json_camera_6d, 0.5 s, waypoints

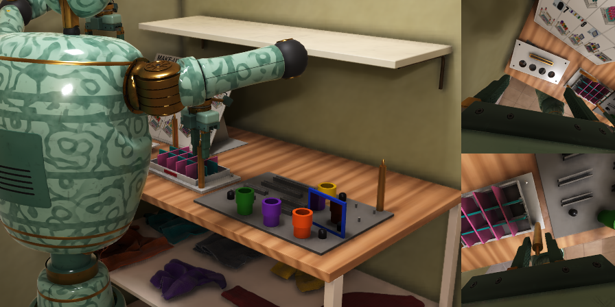R -81 -4 1751, 2 94 33, 66 23 -71, 29. L -401 -326 2066, 1 95 33, 88 14 -44, 110. Base. Camera 685, -1 -94 -33
{"right": {"position": [-0.081, -0.004, 1.751], "rotation": [0.749, -0.228, 0.622, 0.663, 0.235, -0.711], "gripper": 0.029}, "left": {"position": [-0.401, -0.326, 2.066], "rotation": [0.467, -0.292, 0.835, 0.884, 0.144, -0.444], "gripper": 0.110}, "base": [0.000, 0.000, 0.000]}

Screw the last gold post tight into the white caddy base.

{"right": {"position": [-0.060, -0.061, 1.728], "rotation": [0.667, -0.250, 0.702, 0.745, 0.203, -0.635], "gripper": 0.029}, "left": {"position": [-0.401, -0.326, 2.066], "rotation": [0.467, -0.292, 0.835, 0.884, 0.144, -0.444], "gripper": 0.110}, "base": [0.000, 0.000, 0.000]}
